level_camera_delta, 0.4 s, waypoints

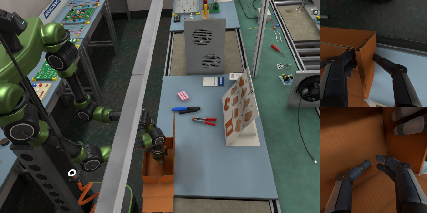R -124 1312 964, 11 87 49, 21 -50 84, 12, tips 0 -15 145, 12 14 146, -12 14 147. L -181 1302 1061, 12 96 -24, 9 23 97, 17, tips 0 4 142, 12 -31 146, -12 -29 146. Base. Camera 1342, -8 69 72, 99 11 0

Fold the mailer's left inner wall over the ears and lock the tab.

R500516500500500500500t500500500i500500500m500501500 L500492502478500501483t500479489i500520495m500522493 B500500500
